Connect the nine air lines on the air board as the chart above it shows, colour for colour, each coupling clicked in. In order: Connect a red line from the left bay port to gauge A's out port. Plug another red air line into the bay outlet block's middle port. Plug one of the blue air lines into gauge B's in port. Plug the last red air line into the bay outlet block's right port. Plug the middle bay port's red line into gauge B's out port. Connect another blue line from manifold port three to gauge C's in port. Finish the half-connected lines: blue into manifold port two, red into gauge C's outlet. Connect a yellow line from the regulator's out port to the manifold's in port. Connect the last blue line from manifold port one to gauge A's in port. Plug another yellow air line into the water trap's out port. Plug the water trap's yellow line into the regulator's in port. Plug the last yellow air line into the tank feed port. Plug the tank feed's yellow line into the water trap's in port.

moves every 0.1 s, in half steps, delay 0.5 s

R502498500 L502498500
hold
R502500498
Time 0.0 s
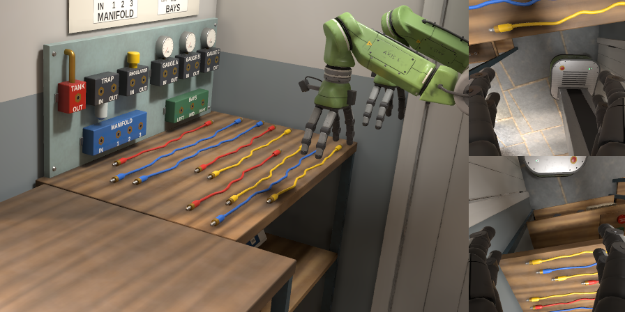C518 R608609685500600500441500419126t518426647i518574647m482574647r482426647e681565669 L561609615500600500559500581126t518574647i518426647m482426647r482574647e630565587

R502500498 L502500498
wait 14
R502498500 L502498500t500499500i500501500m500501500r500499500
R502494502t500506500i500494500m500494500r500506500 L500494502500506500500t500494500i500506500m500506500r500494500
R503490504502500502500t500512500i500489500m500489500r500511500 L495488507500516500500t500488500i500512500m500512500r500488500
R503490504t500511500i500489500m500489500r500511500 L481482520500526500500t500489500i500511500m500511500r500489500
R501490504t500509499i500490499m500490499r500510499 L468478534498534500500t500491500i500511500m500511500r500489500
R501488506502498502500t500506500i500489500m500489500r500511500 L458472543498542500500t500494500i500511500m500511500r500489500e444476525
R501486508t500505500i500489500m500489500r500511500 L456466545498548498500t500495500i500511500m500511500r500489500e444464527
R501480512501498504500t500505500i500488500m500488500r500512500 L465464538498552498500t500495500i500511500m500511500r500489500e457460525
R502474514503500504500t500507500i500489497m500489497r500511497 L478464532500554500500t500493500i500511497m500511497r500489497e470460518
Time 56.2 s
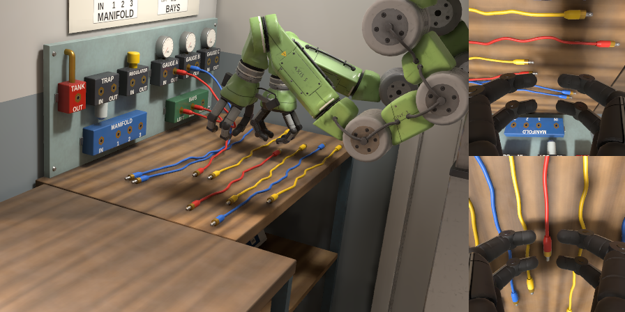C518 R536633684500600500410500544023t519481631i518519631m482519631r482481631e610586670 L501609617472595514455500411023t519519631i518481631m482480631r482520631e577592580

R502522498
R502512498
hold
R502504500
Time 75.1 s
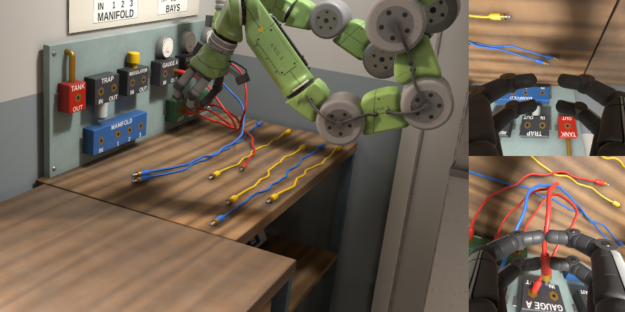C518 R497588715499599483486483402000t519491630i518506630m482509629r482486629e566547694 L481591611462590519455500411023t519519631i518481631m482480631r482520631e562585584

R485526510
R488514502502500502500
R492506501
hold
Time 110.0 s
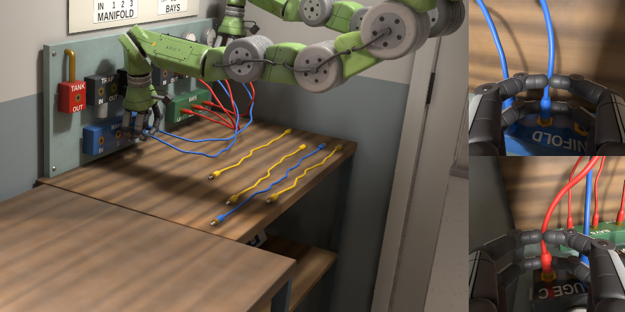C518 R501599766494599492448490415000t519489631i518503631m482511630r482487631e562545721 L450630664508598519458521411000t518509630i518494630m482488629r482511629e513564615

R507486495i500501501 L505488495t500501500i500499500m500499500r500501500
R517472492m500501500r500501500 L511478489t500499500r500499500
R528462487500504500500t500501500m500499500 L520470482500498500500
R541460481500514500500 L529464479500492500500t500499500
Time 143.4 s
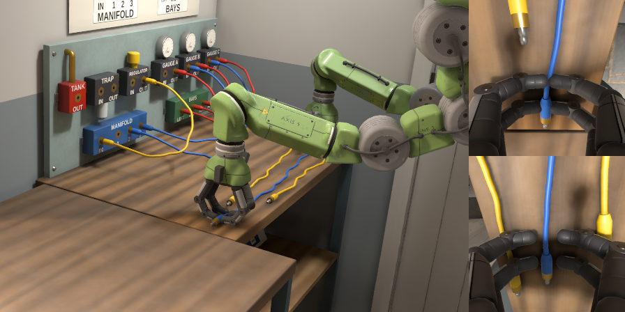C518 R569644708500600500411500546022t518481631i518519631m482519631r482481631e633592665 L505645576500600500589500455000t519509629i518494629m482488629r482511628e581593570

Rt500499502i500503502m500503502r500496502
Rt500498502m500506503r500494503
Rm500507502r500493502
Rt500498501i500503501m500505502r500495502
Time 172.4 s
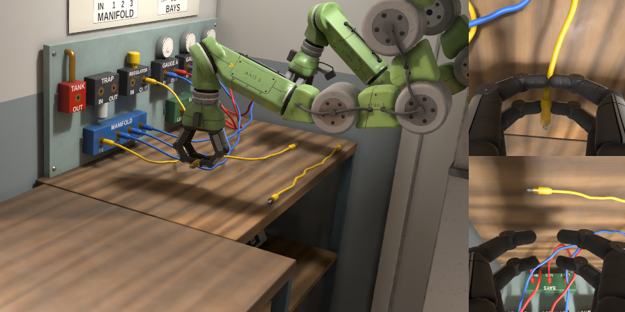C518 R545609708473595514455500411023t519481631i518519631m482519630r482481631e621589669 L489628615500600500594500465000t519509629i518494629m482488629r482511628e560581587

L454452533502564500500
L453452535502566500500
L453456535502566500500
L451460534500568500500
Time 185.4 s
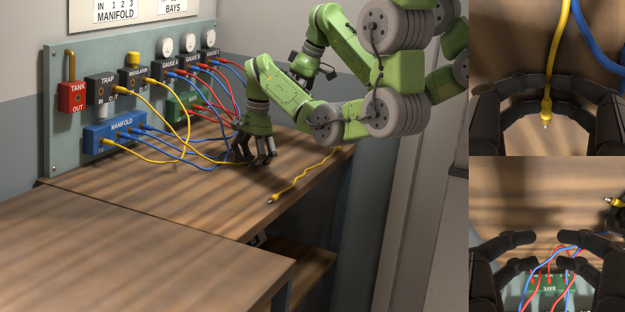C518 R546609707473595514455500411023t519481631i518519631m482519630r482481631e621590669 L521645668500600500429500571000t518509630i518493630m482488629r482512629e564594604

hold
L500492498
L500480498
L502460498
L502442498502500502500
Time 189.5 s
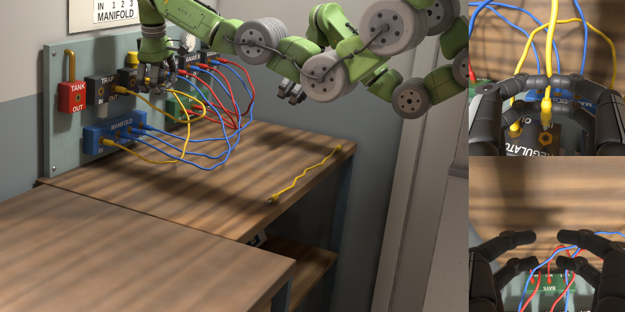C518 R546609707473595514455500411023t519481631i518519631m482519630r482481631e621590669 L459599662511598518456521412000t519508630i518495628m482488629r482511628e518554613

L485498506
L487496504
L494496503
hold
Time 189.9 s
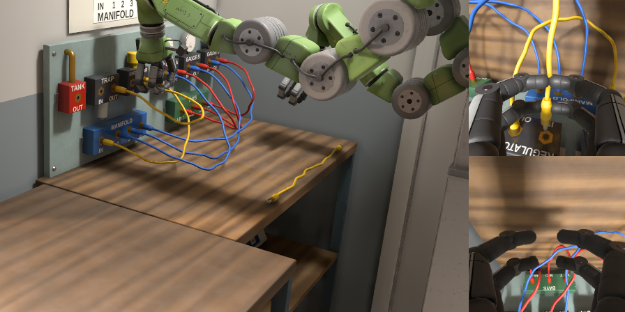C518 R546609707473595514455500411023t519481631i518519631m482519630r482481631e621590669 L457599663511598518457521412000t518508630i518495629m482488629r482511628e516552615

L500498500m500528479
hold
hold
L494498503
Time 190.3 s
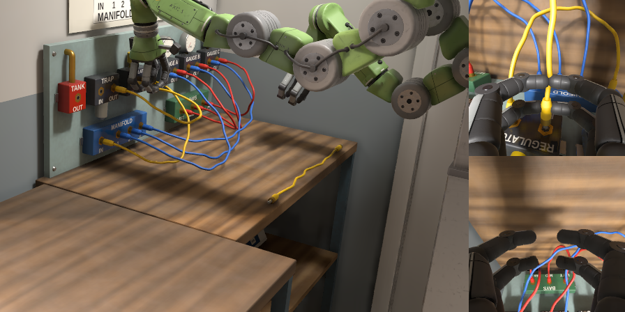C518 R546609707473595514455500411023t519481631i518519631m482519630r482481631e621590669 L454599664511598518457521412000t518508630i518495629m482488629r482511628e513550616

L485496508
R500500498 L479494509
L479494509500500500500
L481494508
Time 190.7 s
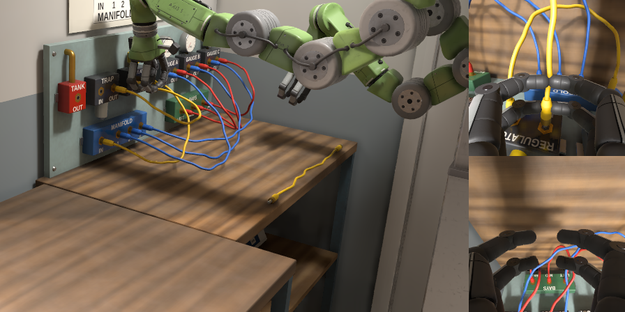C518 R546609707473595514455500411023t519481631i518519631m482519630r482481631e621590669 L453599664511598518457521412000t518508630i518495629m482488629r482512628e513550616

L487496506
L491496505
L496496501
L500498500
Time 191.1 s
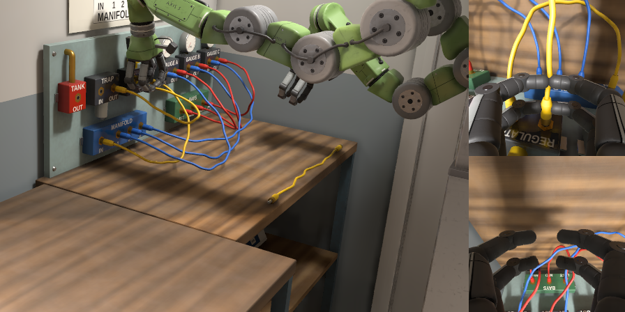C518 R546609707472595514455500411023t519481631i518519631m482519630r482481631e621590669 L451599665511598518457521412000t518508630i518495629m482488629r482512628e510546618

L504500497
hold
L504498499
L500498500
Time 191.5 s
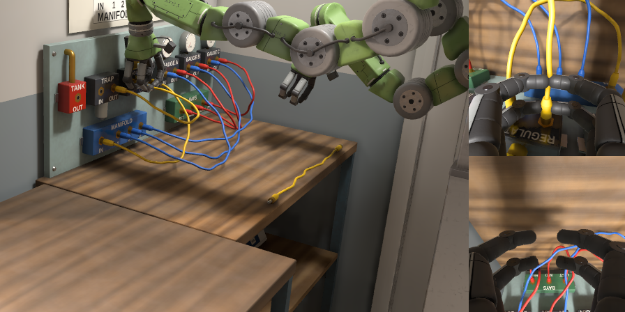C518 R547608707472595514455500411023t519481631i518519631m482519630r482481631e621590669 L451599666511598517457520412000t518508630i518495629m482488629r482512628e510546618

L498498502
hold
hold
hold
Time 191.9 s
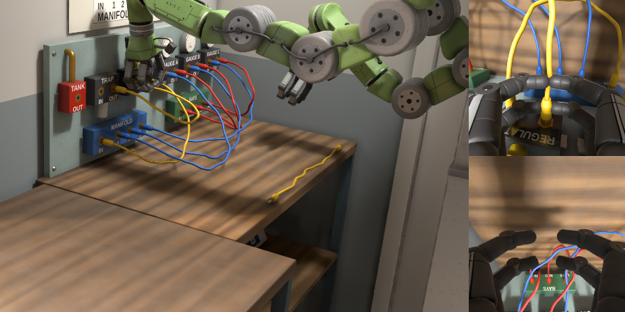C518 R546609707473595514455500411023t519481631i518519631m482519630r482481631e621590669 L451599666510598518457521412000t518508630i518495629m482488629r482512628e511548617

Lt500483487i500523482m500525482r500475483
R502500498 L500498500t500493493i500510492m500514491r500486492
Lt500506499i500493500m500499499r500501500
Lt500510500i500486502m500493501r500507502
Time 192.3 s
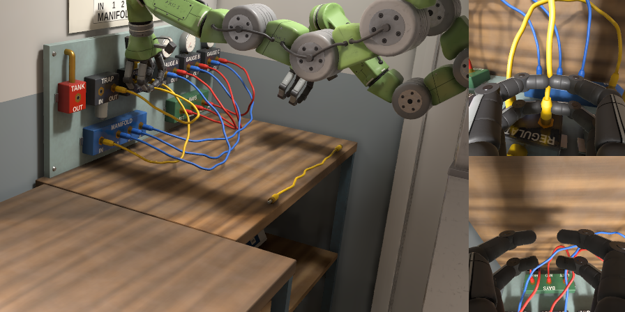C518 R546609707472595514455500411023t519481631i518519631m482519630r482481631e621590669 L451599666511598518457521412000t518508630i518495629m482489629r482512628e511547617

R502498500 Lt500511501i500484503m500492501r500508502
Lt500509501i500490502m500493502r500507502
R502498498 L502494496t500503501i500497501m500497501r500503501
R500498498 L505486495t500499500r500499500
L509478491t500498500m500501500r500499500
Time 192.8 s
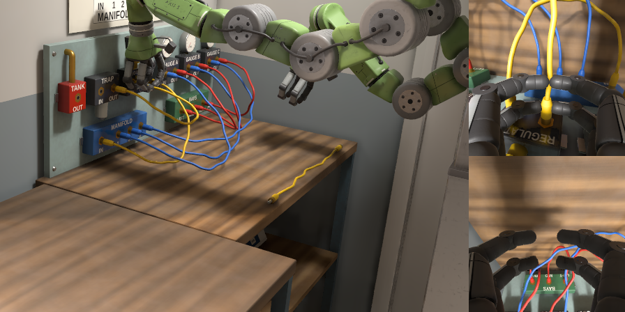C518 R546609707473595514455500411023t519481631i518519631m482519630r482481631e621591669 L451599666511598518457521412002t518511629i518493628m482487629r482514629e511547617

L516472486500498502500
L529464477503492506500e533528480
L546462467506484513500e555550466
L564472458508472513500e578554457
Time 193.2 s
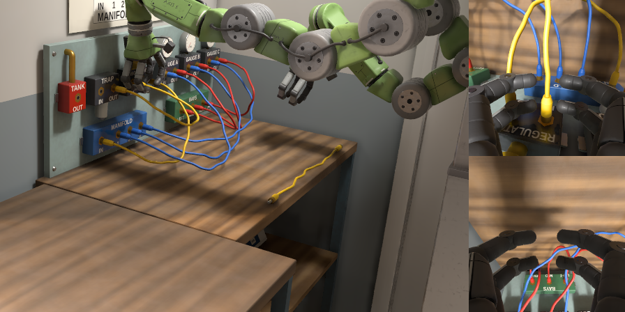C518 R546609707473595514455500411023t519481631i518519631m482519630r482481631e621590669 L450598666511598518457521412024t518520631i518481631m482480631r482520631e511546617

L576480453507464511500e588548454
L583490450505458507500
L585502450505454505500
L585510452508452503500
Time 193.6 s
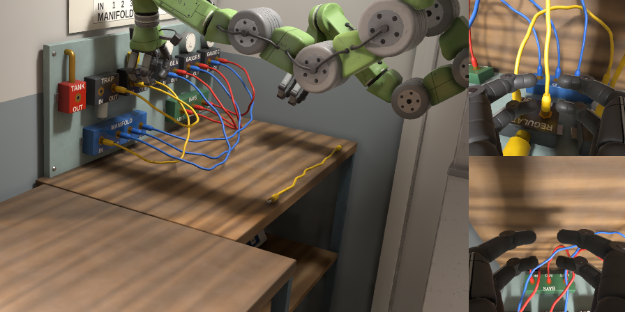C518 R546609707473595514455500411023t519481631i518519631m482519630r482481631e621591669 L456591661504598521462521410022t518519631i518481631m482481631r482519631e519552613

L591518449510450503500e588578456
L598522444510446501500e586590458
L600528442508444497500
L600536442505446491500
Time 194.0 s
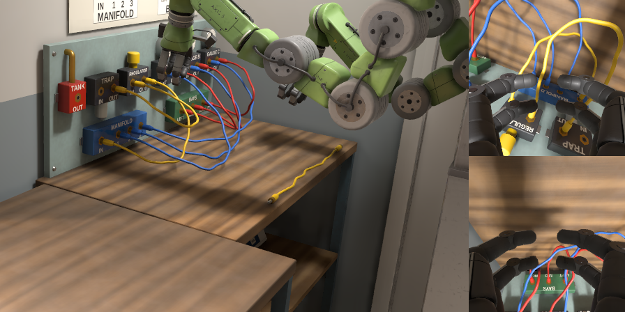C518 R546609707473595514455500411023t519481631i518519631m482519630r482481631e621591669 L472588651488596525489524404022t518519631i518481631m482481631r482519631e540563601

L598550442504448486500
L593562445504452486500
L587572448500456482500
L583582452497456477500
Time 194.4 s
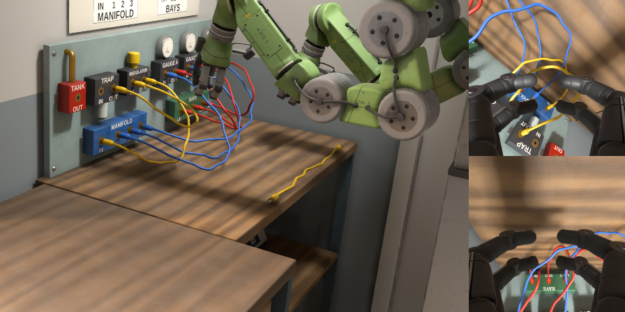C518 R546609707473595514455500411023t519481631i518519631m482519630r482481631e621591669 L489592640476593526521532408022t518519631i518481631m482481631r482519631e555577594

L578588455495456475500
L578588455493458475500
L572580458491462477500
L561570463491466479500
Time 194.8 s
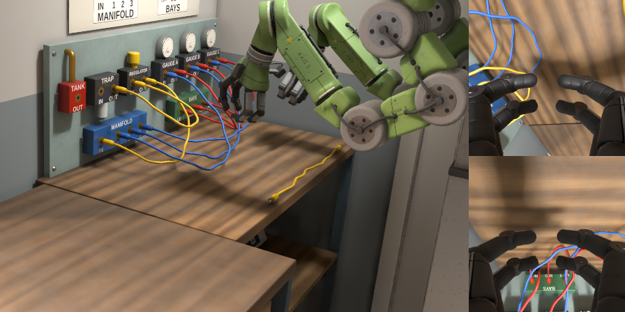C518 R546609707473595514455500411023t519481631i518519631m482519630r482481631e621591669 L509603628474594521556532424022t518519631i518481631m482481631r482519631e576587582

L544550473490474481500
L526530483488484482500e494504503
L513516492490492487500e487498508
hold
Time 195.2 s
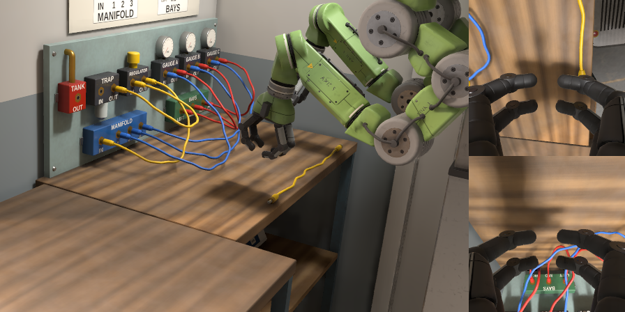C518 R546609707473595514455500411023t519481631i518519631m482519630r482481631e621591669 L528623617487599509584516448022t518519631i518481631m482481631r482519631e594590569

hold
hold
R502498500 L502508500
L502522500
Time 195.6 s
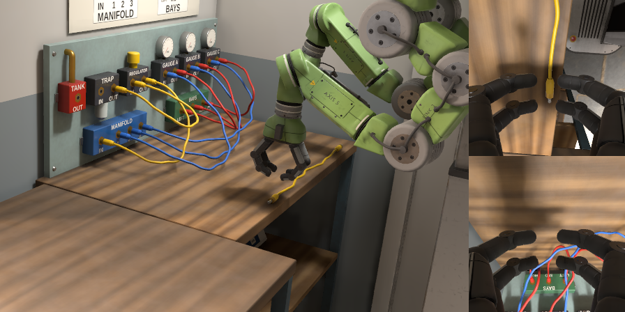C518 R546609707473595514455500411023t519481631i518519631m482519630r482481631e621591669 L535631612498600500591501459022t518519631i518481631m482481631r482519631e595591568

L502534500502500498500
L504542500
L504542500
L502536500500502500500
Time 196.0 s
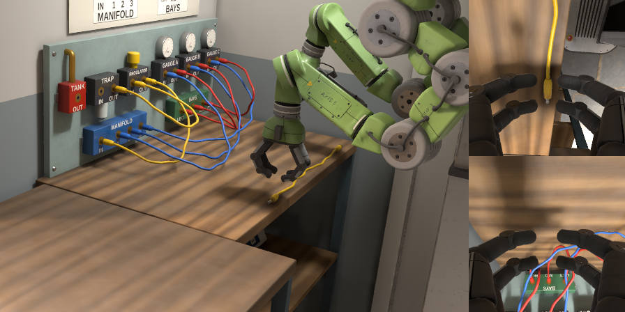C518 R546609707473595514455500411023t519481631i518519631m482519630r482481631e621591669 L535632612499600500591501459022t518519631i518481631m482481631r482519631e595591568

L502526500
L502518498
hold
hold
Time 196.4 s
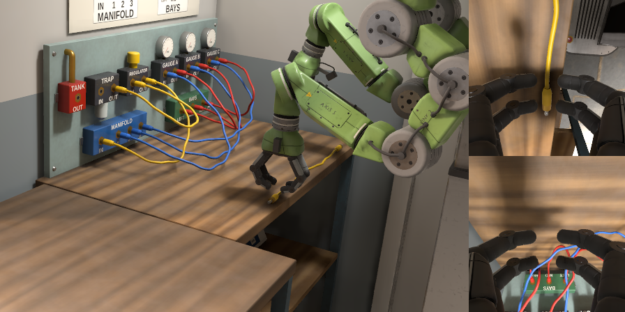C518 R546609707473595514455500411023t519481631i518519631m482519630r482481631e621591669 L535639612500600500591500459022t518519631i518481631m482481631r482519631e595594568

Lt500498500i500503500m500503500r500497500
Lt500496500i500505500m500505500r500495500
Lt500496500
Lt500496500i500505500m500505500r500495500
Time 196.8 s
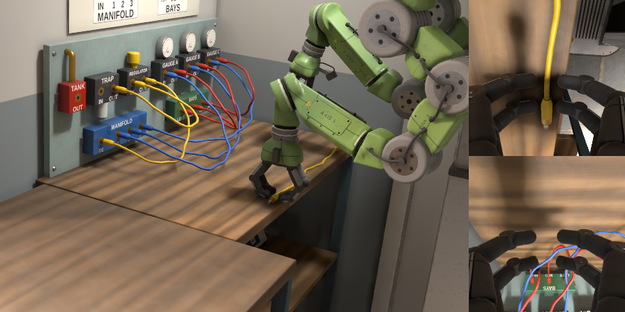C518 R546609707473595514455500411023t519481631i518519631m482519630r482481631e621591669 L535644612500600500591500459022t518519631i518481631m482481630r482519630e596597567

Lt500497500i500505500m500505500r500495500
Lt500497500i500505500m500499500r500500501
Lt500497500i500505500m500499500r500501500
Lt500496500i500505500
Lt500496500i500505500
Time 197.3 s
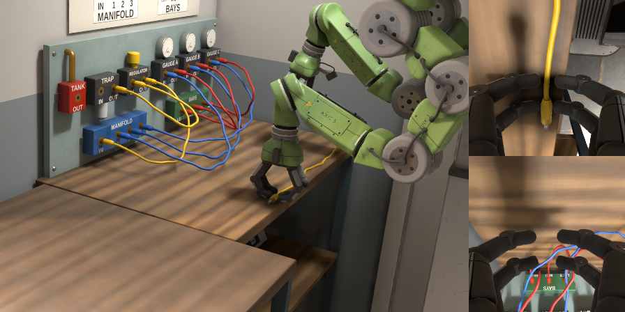C518 R546609707473595514455500411023t519481631i518519631m482519630r482481631e621591669 L535644612500600500591500459014t518515630i518485630m482485630r482515630e596597567

Lt500496500i500505500
Lt500496500i500501500
Lt500496497i500507496m500507497r500493497
Lt500489491i500519487m500518489r500482489
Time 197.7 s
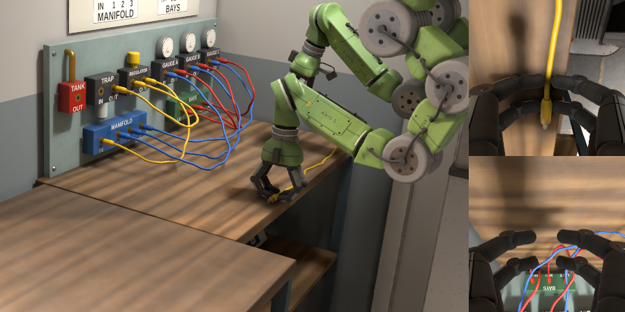C518 R546609707473595514455500411023t519481631i518519631m482519630r482481631e621591669 L535644612500600500591500459004t518511631i518491631m482486630r482514630e596597567

L500504500t500482485i500528477m500527480r500473480
Lt500481485i500529476m500528479r500472479
Lm500527480
Lr500474481
hold
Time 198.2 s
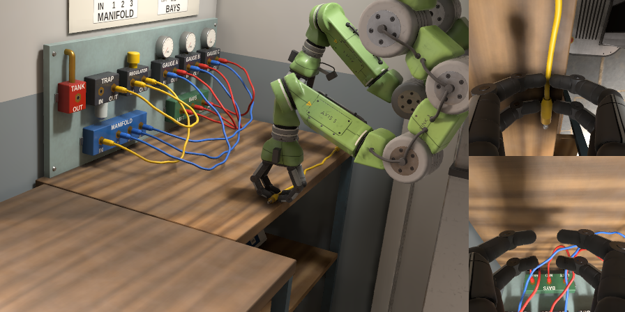C518 R546609707473595514455500411023t519481631i518519631m482519630r482481631e621591669 L536644612500600501591500459002t518510631i518491631m482486630r482514630e596597567

hold
L500492498
L498482500
L487464504
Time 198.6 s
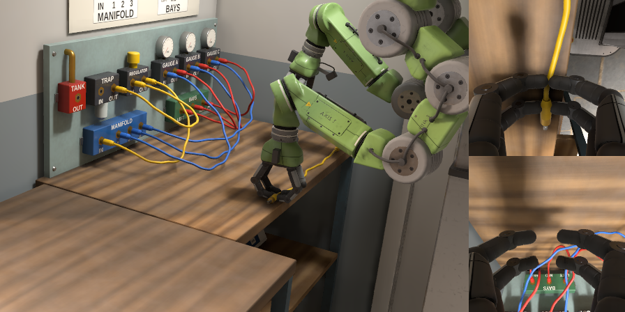C518 R546609707473595514455500411023t519481631i518519631m482519630r482481631e621591669 L535645612500600500591500459000t518509629i518494629m482488629r482511628e596597567

L473448509502504502500
L450434510507514511500
L430426510510522519500
L410420509507530523500
L396418509503538521500
L386418508498542520500e409486549
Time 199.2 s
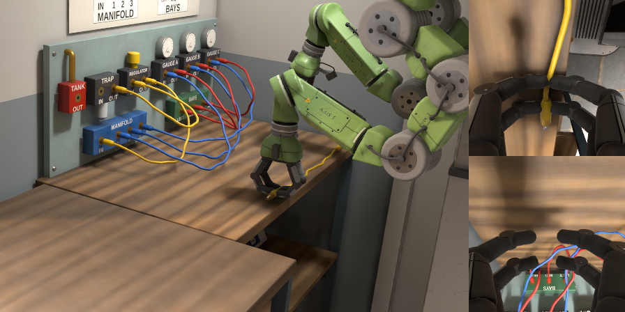C518 R546609707473595514455500411023t519481631i518519631m482519630r482481631e621591669 L534641613500600500591500459000t518509629i518494629m482488629r482511628e595595568

L382418508494542519500e399482548
L380418509492542519500e394476545
L384420508490542519500e396470540
L397428499486546516500e408464531
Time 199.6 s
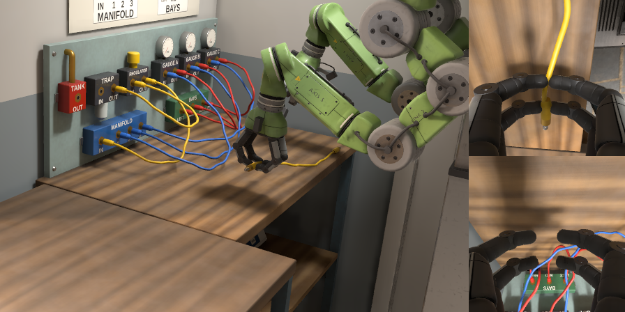C518 R546609707472595514455500411023t519481631i518519631m482519630r482481631e621591669 L516623616488599508580514442000t518509629i518494629m482488629r482511628e582593578

L410440491481550510500
L413458485478552501500
L407472484474556495500
L403482486475560493500
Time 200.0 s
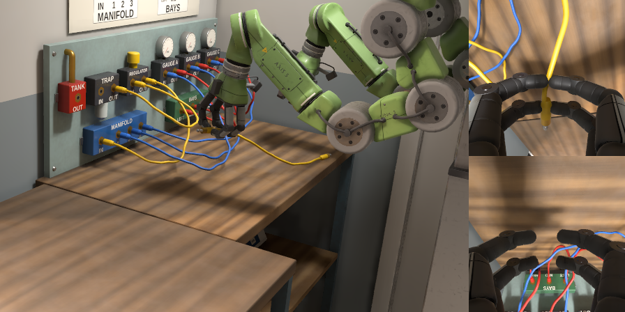C518 R546609707473595514455500411023t519481631i518519631m482519630r482481631e621591669 L490606618478597509556520419000t518509629i518494629m482488629r482511628e560587588

L403492488477560491500
L407502488481558492500
L413512487483554490500
L429522489487544490500
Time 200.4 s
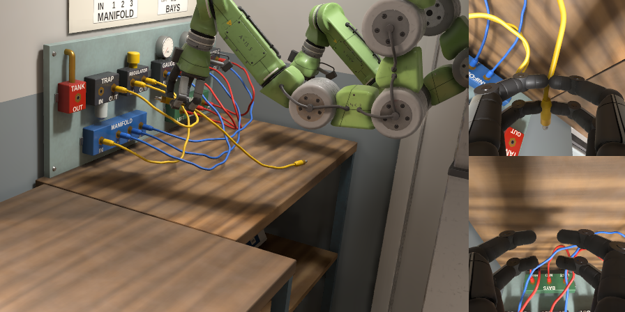C518 R546609707472595514455500411023t519481631i518519631m482519630r482481631e621591669 L469594616477597503520508402000t518509630i518494629m482488629r482511628e541575593

L447524491491532491500
L462520499493518489500
L471512506495508489500
L483506508497504494500
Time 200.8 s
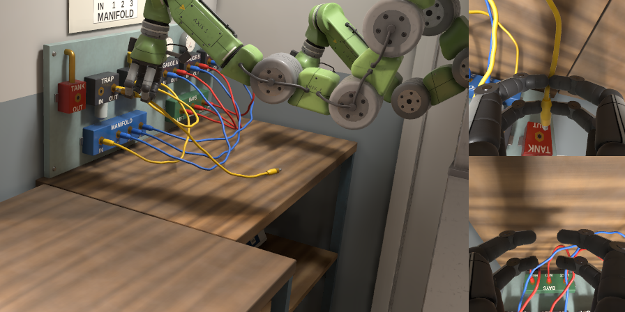C518 R546609707473595514455500411023t519481631i518519631m482519630r482481631e621591669 L448594613486599496477492403000t518509630i518494629m482488629r482511628e520568597

L493504507498502498500t501481485
L499502506500500500500
L504500502
hold
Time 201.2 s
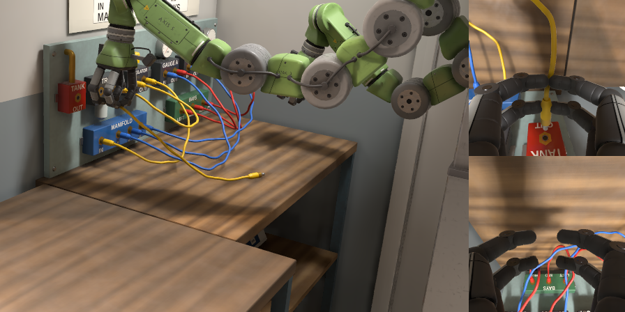C518 R546609707473595514455500411023t519481631i518519631m482519630r482481631e621591669 L437598612494599491457489410000t518509630i518494629m482488629r482511628e510565598

hold
hold
hold
hold
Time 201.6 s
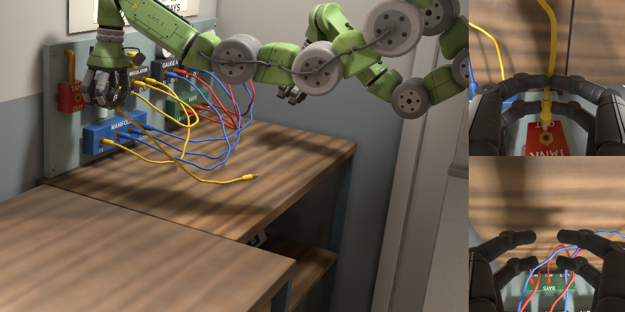C518 R546609707473595514455500411023t519481631i518519631m482519630r482481631e621590669 L434599613497599490455490411000t518509630i518494629m482488629r482511628e506562600

L504498500
hold
hold
L496496501500498500500
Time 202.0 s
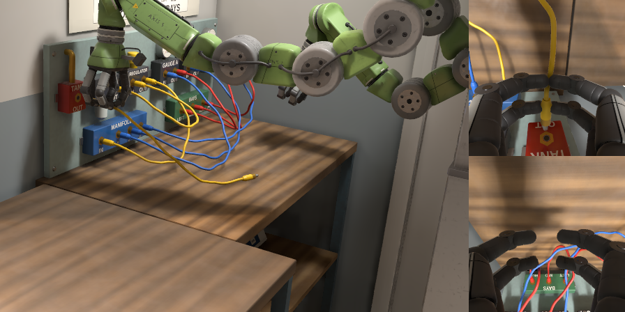C518 R546609707473595514455500411023t519481631i518519631m482519630r482481631e621590669 L434599613497599490455490411000t518509630i518494629m482488629r482511628e507562600

L487494504498496498500
L485494506498496498500
L487496506
L489498507500500502500
L491496507
L496496503
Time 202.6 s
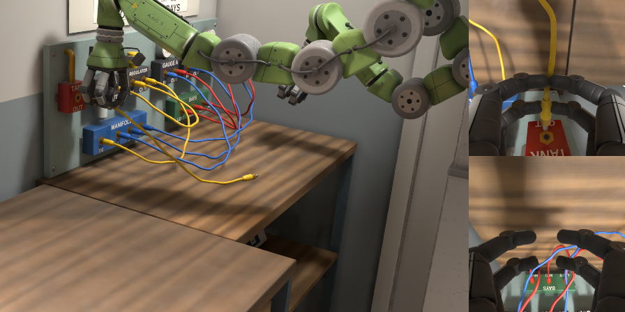C518 R546609707473595514455500411023t519481631i518519631m482519630r482481631e621590669 L433599614498599490456490411000t518509630i518494629m482488629r482511628e505560600

hold
hold
hold
hold
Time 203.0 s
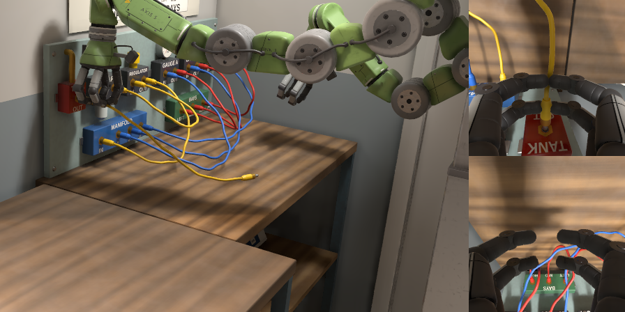C518 R546609707473595514455500411023t519481631i518519631m482519630r482481631e621591669 L429599615498599489457489410000t518509630i518494629m482488629r482511628e503556601

L493498505
L485496508
L480494512
L480494512m500528480
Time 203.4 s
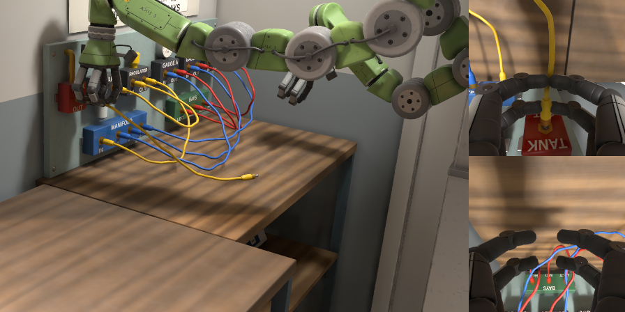C518 R546609707473595514455500411023t519481631i518519631m482519630r482481631e621590669 L429599615498599489457489410000t518509630i518494629m482488629r482511628e502556601

Lr500474481
L489496507
L493496505t500481485m500528479
L498496504r500474481
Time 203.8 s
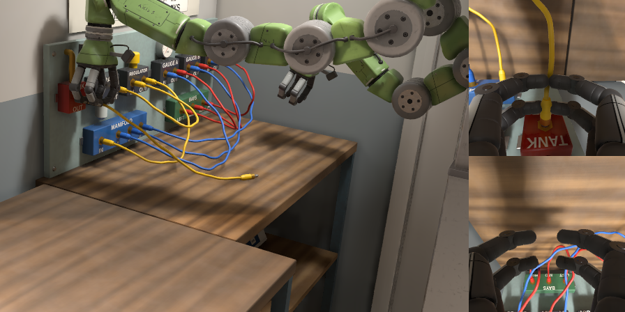C518 R546608707472595514455500411023t519481631i518519631m482519630r482481631e621590669 L427599616498599489457489410000t518509630i518494629m482488629r482511628e501551602

L502498500
L506500499
L506500499
hold
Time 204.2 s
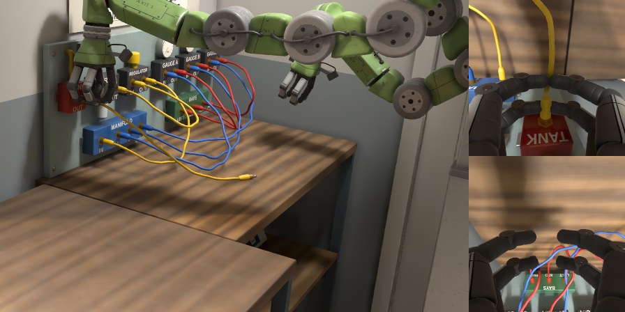C518 R547608707472595514455500411023t519481631i518519631m482519630r482481631e621590669 L427599617498599489457489411000t518509630i518494629m482488629r482511628e500549602

L502498502
L500498502
L498498502
hold
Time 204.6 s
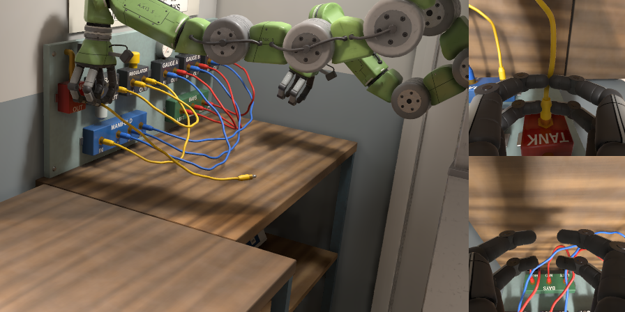C518 R546609707473595514455500411023t519481631i518519631m482519630r482481631e621590669 L427599617497599489457489410000t518509630i518494629m482488629r482511628e501553602

L500498502
hold
hold
hold
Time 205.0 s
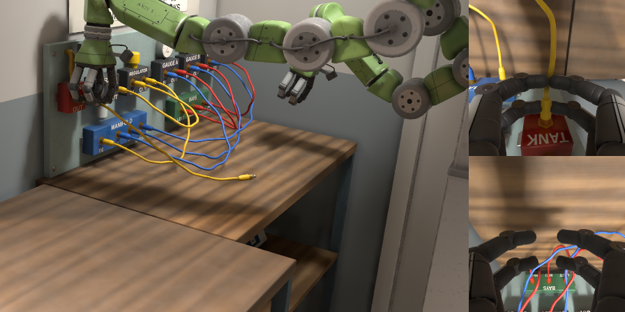C518 R546609707472595514455500411023t519481631i518519631m482519630r482481631e621590669 L427599617498599489457489410000t518509630i518494629m482488629r482511628e501552602

hold
hold
R502500500 Lt501483487i500525480m500526482r500476483
R502500498 L502498500t501493494i500511491m500514492r500487493
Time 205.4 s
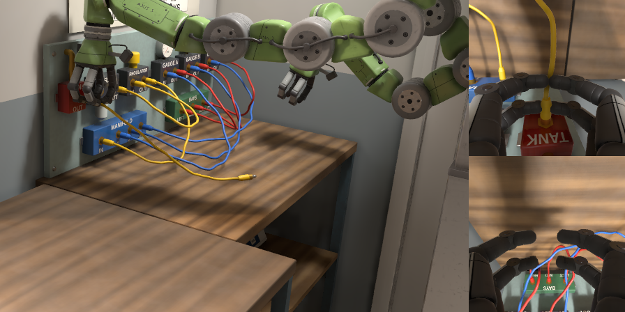C518 R546609707473595514455500411023t519481631i518519631m482519630r482481631e621590669 L427599617498599489457489410000t518509630i518494629m482488629r482511628e501551602

Lt500505499i500494499m500499499r500502500
Lt500510501i500487501m500493501r500508502
Lt500510501i500486501m500493501r500508502
Lm500493502r500508502
L504494500t500502501i500497501m500498501r500503501
R502498500 L506486501t500499500r500499500
